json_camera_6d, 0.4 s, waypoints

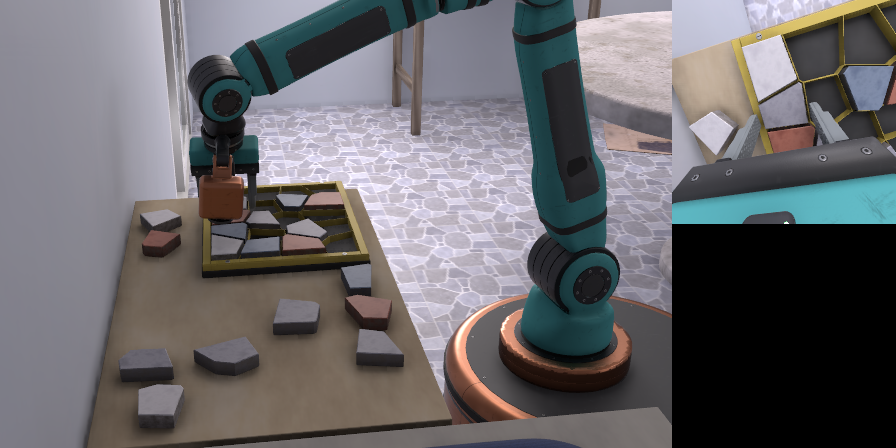R -185 -39 1503, -2 76 65, 100 -5 9, 70. Camera 1423, -1 -91 -41
{"arm": {"position": [-0.185, -0.039, 1.503], "rotation": [-0.098, -0.644, 0.758, 0.995, -0.050, 0.086], "gripper": 0.070}}

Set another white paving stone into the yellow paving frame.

{"arm": {"position": [-0.211, -0.058, 1.494], "rotation": [-0.199, -0.587, 0.785, 0.980, -0.093, 0.179], "gripper": 0.070}}
